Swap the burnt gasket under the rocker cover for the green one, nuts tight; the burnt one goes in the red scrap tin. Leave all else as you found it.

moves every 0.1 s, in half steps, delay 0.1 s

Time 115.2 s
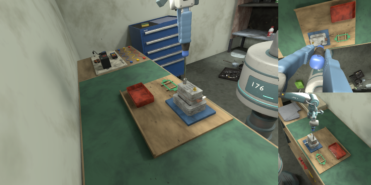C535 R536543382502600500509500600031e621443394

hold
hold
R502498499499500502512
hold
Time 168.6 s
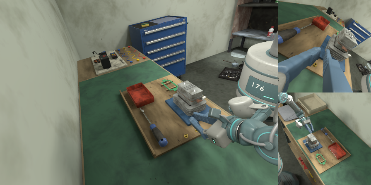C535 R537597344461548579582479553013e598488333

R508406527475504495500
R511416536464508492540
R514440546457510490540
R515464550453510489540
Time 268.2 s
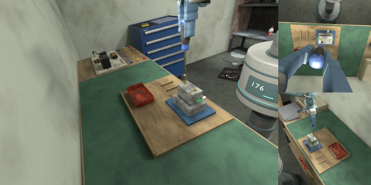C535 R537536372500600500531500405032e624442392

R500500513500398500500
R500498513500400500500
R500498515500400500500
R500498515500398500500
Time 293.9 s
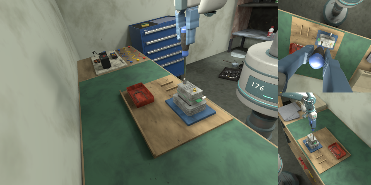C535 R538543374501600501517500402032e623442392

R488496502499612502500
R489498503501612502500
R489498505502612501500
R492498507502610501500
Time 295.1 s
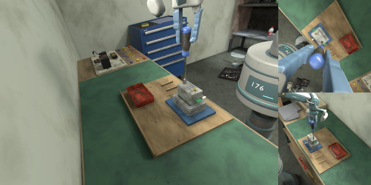C535 R533543380499600500428500569032e621443394

R510498505499570498500
R507498502499526498500
R504498499499504498500
hold
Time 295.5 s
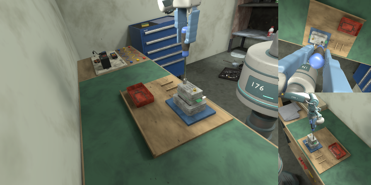C535 R534543381499600500462500592032e621443394

R504496499499500498510
hold
hold
hold
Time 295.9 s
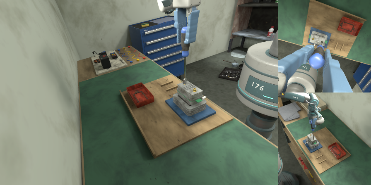C535 R534543381500600500462500592033e621443394

R502498499500494500500
R496498499500456500500
R489498497500414500500
R487498491500390500500
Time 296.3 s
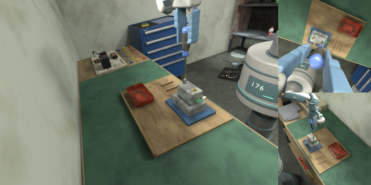C535 R533543381500600500442500582043e620443394

R493498483500386500500
R500498479500386500500
R502498479498384501500
R506496479498384501500
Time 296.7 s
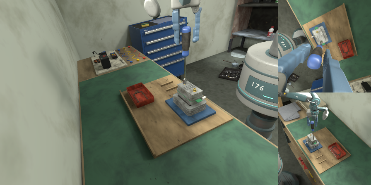C535 R532543377500600501401500511043e618444392

R511496482500386500500
R516498485500386500500
R519498486500384500500
R520498490499384498500
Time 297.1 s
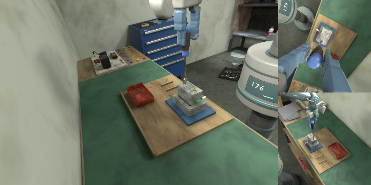C535 R534543374500600500427500432043e620443392

R521496494499386498500
R520496498498386501500
R523498501498386501500
R523498508499386498500
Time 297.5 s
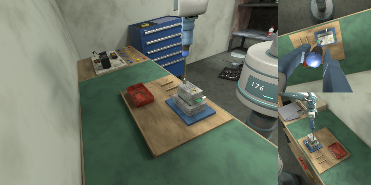C535 R538543372499600500504500400043e624442392

R520498511499386498500
R517498514500386500500
R513498517500384500500
R510496518500384500500
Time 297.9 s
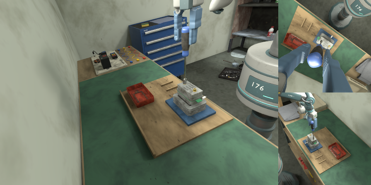C535 R541543375500600500578500438043e627441393

R506496519500386500500
R502498520500386500500
R497498520500384500500
R493498517500384500500
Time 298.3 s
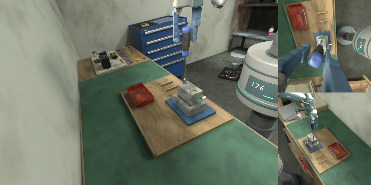C535 R541543379500600499598500519043e627441394

R490498516502386499500
R486498508502386499500
R484498501500390500500
R489498497498428501500
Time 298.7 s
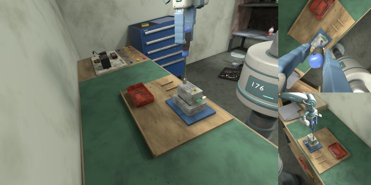C535 R538543382501600500550500586043e624442394

R498498499501472502500
R502496499501496502500
R504496499
R502498499500502500474
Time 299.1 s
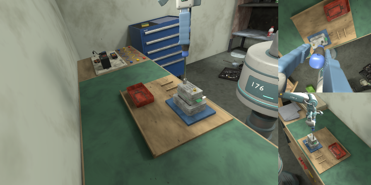C535 R537543381500600500530500595043e623442394

hold
hold
hold
hold
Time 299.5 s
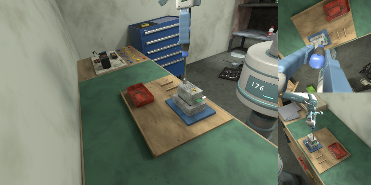C535 R537543381501600500531500595031e623442394

R508496498500528500500
R513496496501572502500
R515496494501600502500
R514496492500606500500
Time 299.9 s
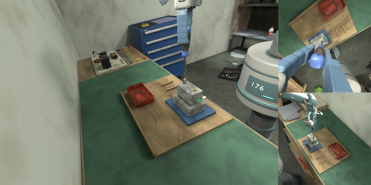C535 R538543381500600500561500579031e625441394

R512496490500608500500
R511496488498608501500
R509498487498608501500
R506498486500608500500
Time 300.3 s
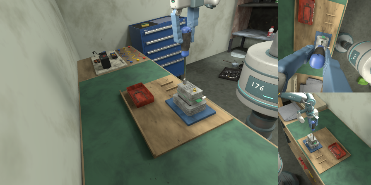C535 R540543379500600500599500511031e626441394

R502496485500608500500
R500496485498608501500
R496496487498608501500
R495498489498608501500
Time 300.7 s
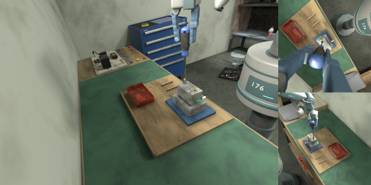C535 R540543376500600501576500435031e625441393

R493498490499610502500
R491498492501610502500
R488498495500608500500
R487498498498608501500
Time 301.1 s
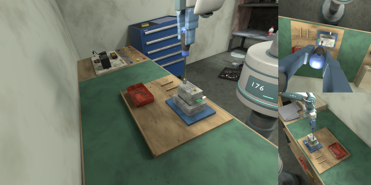C535 R538543374500600501505501400031e623442392

R488498502499608502500
R490498503501608502500
R493498504501598502500
R495498506501580502500
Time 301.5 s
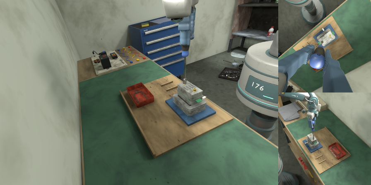C535 R535543374500600500432500427031e620443392

R495496506501568502500
R498498507500566500500
R498498507500566500500
R500498506501566502500
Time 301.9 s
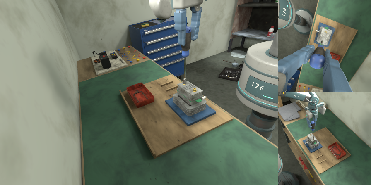C535 R533543376500600500405500470031e620443392

R500498506500568500500
R500498508500568500500
R502498508502568499500
R504498507502570499500
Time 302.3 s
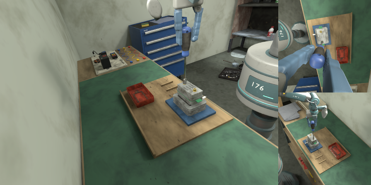C535 R533543377500600500401500511031e619443393

R504498505502554499500
R504498501500528500500
hold
hold
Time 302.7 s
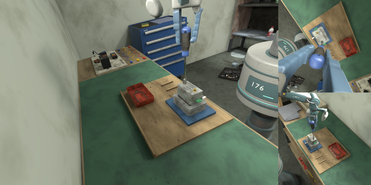C535 R533543379500600500410500543032e619443393

R503496497500498500500
R503494497500492500500
R503482497500490500500
R501470498502486501500
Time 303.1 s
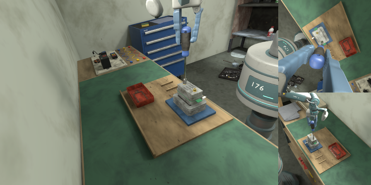C535 R533543378500600500408500540032e620443393

R495472489509462502500
R485482479516434504500
R477492471523412501500
R474494468529400498500
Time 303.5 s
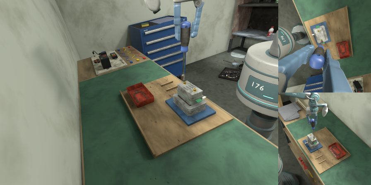C535 R531538376498600506401497513032e620443391

R474494468531398493500
R474494468532398488500
R474494470535400483500
R474494468537400478500
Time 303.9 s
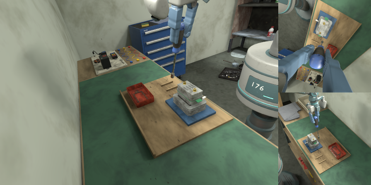C535 R524538368490596527425511435032e614447382

R474494468540402473500
R474496468541406469500
R474494470543408462500
R472494471544410458500
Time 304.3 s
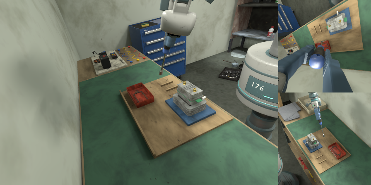C535 R518537361482587546491545411032e609452373

R472494469545414455500
R474494468548416452500
R474496470551420447500
R474502470552424443500
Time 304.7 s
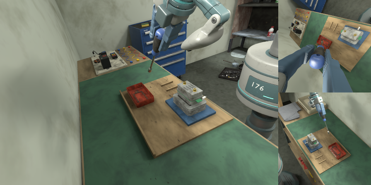C535 R512536355476577559552562441032e604458365

R474524468551428439500
R477550471551434439500
R483578478542450452500
R487596485531466464500
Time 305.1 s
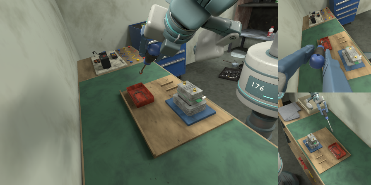C535 R507542348471563573592540502032e597469355

R491604490521476473500
R494606493516482478500
R496604493515484481500
R496602493513484481500
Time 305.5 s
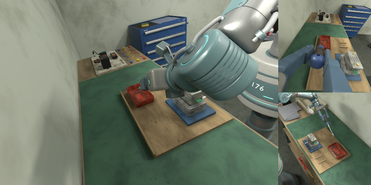C535 R504567345469554578595514528032e588487345

R496590495512488484500
R497574497509492489500
R499556498505494494500
R502544499501496498500
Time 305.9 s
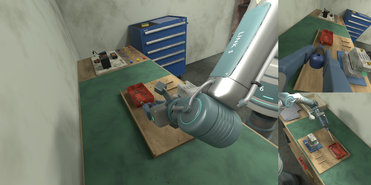C535 R503586343468550580593501536032e584500340

R505540494
R507540488
R508542485
R508544485500500500500
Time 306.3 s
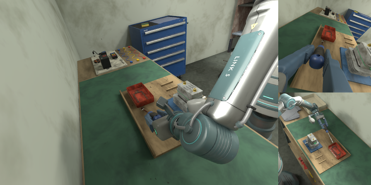C535 R503595341468550580593500537032e583507337

R507546489
R507546489
R504544493
R503538495
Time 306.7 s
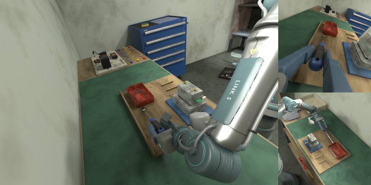C535 R505604338468549581593500537031e582514335

R504532499
R504524501
R502514501
R501504502498500499510
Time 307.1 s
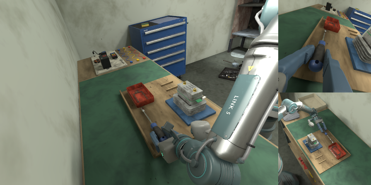C535 R505612337467549581593500538031e582520333

hold
hold
hold
hold
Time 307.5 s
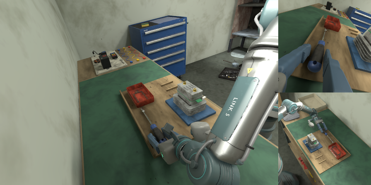C535 R505613337468550580593500538041e582520334

hold
hold
R501498504
hold
R499496504
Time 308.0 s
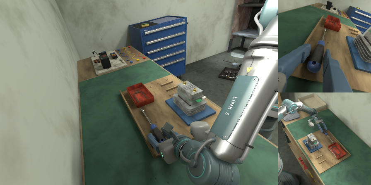C535 R505613337468550580593500538041e582520334

R501496504
hold
hold
R505490503
R508478506
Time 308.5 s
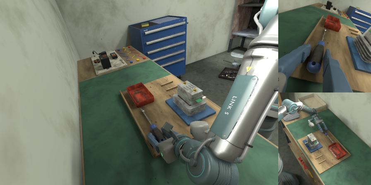C535 R505612338468550580593500538041e582519334

R507458504
R508440506498500499539
R521432515491500497500
R537430526484502494500
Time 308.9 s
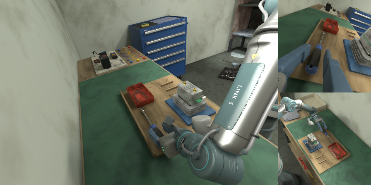C535 R507603338468551579593500538053e584506336

R552428535477502492500
R560428539474500489500
R562428540471500488500
R562430540471502488500
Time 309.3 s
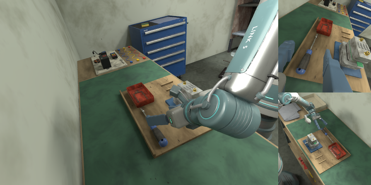C535 R518588346471566569592500538080e593479347

R561428538471502488500
R561428538474502489500
R562428540474502489500
R563428537473502487500
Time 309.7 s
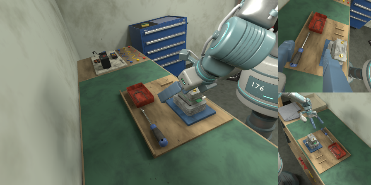C535 R531573354477581554592501538080e606457363

R561426538471502488500
R561428536474502489500
R553438532478500490500
R540452523483500491500
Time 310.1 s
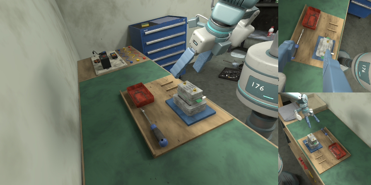C535 R542560361483590539593501538080e619446376

R522472512490502495500
hold
R502498501499500498500
R501498502
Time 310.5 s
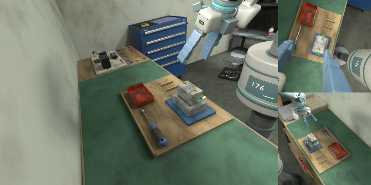C535 R547554364487594532593500537080e626442382

hold
hold
hold
hold
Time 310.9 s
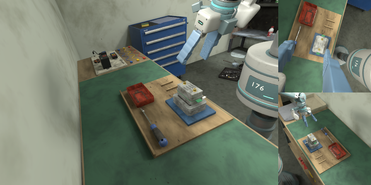C535 R547554365487594531593500538080e626442382

hold
hold
hold
hold
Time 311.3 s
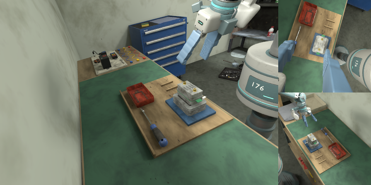C535 R547554365487594531593500538080e626442382

hold
